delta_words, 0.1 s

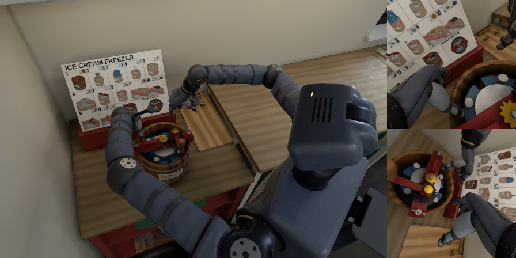R 3 797 724, 27 95 15, -96 27 -1, 68, tips 15 -10 124, 15 102 125, 6 44 74, -10 40 66, -21 39 60. L -175 878 679, 25 97 -6, 25 -12 -96, 69, tips 15 10 123, 15 -104 124, 6 -44 74, -9 -40 66, -21 -39 60. Base. Camera 1063, 5 78 62, 100 -6 0

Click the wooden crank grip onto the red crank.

R right 0 open 1t499501500i500501500m500500500r500500499l500500500 L down 18 near 1 open 1t500500500i500501501m500500501r500500500l500500500 B500500500
